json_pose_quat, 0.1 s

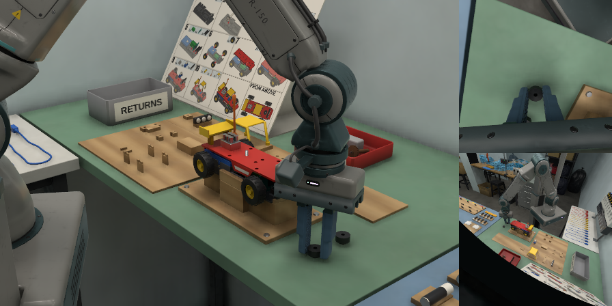R -5 -461 12, 0 1 -100, 57 82 1, 21. Base. Camera -752 -260 476, 92 -10 -39, -11 -99 -1
{"arm": {"position": [-0.005, -0.461, 0.012], "rotation": [0.002, -0.298, -0.954, -0.005], "gripper": 0.021}, "base": [0.000, 0.000, 0.000]}

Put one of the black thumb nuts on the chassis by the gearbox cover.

{"arm": {"position": [-0.005, -0.461, 0.021], "rotation": [0.001, -0.299, -0.954, -0.005], "gripper": 0.000}}
